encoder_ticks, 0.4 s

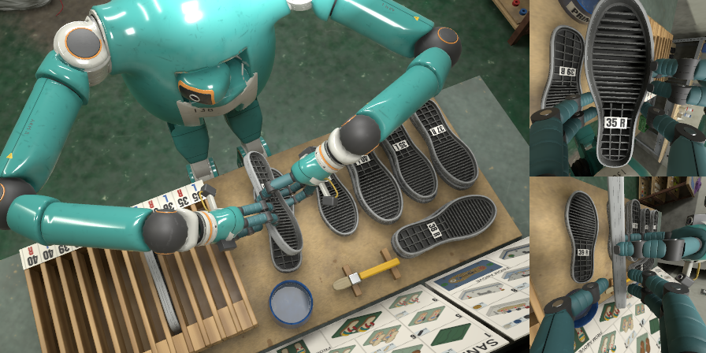R joints 86 62 -58 104 115 -58 -34, 474 -27 223, 0 71 -70, 0 70 71, 26, tips 0 -21 144, 12 22 146, -12 21 146. L joints 77 60 -49 114 -75 61 -26, 428 17 199, -2 -70 -71, 0 -71 70, 59, tips 0 38 145, 12 -39 146, -12 -36 146. Torso joints 460. Base. Camera 727 -110 1118, -35 13 -93, 38 92 -2
3029,2750,1388,3230,3357,1386,1657,26,0,-21,144,12,22,146,-12,21,146,2923,2726,1485,3340,1196,2740,1757,59,0,38,145,12,-39,146,-12,-36,146,460,0,0,2048

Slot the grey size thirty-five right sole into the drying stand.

3028,2733,1378,3229,3339,1400,1667,30,0,-24,145,12,23,147,-12,23,147,2923,2726,1486,3340,1196,2740,1757,44,0,14,139,12,-18,142,-12,-17,142,460,0,0,2048
